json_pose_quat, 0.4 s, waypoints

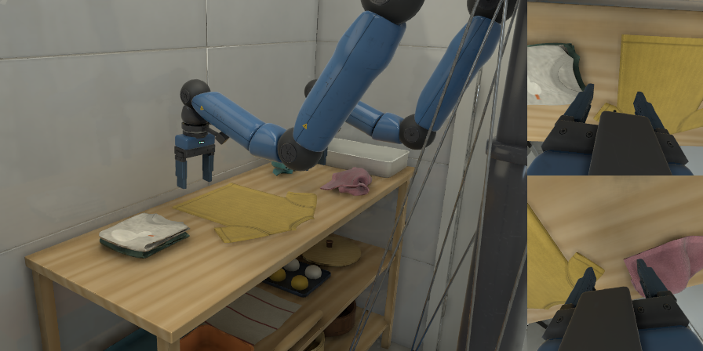R 522 -125 85, 0 0 -100, 4 -100 0, 76. L 571 294 111, 5 1 -100, 4 -100 0, 74. Base. Camera -431 1030 526, 68 -67 -31, -70 -72 2
{"right": {"position": [0.522, -0.125, 0.085], "rotation": [0.001, 1.000, 0.020, 0.000], "gripper": 0.076}, "left": {"position": [0.571, 0.294, 0.111], "rotation": [0.002, -1.000, -0.019, -0.023], "gripper": 0.074}, "base": [0.000, 0.000, 0.000]}

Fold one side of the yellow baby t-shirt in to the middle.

{"right": {"position": [0.514, -0.105, 0.082], "rotation": [0.002, 0.999, 0.036, 0.000], "gripper": 0.063}, "left": {"position": [0.611, 0.231, 0.107], "rotation": [0.004, -0.998, -0.036, -0.052], "gripper": 0.059}}
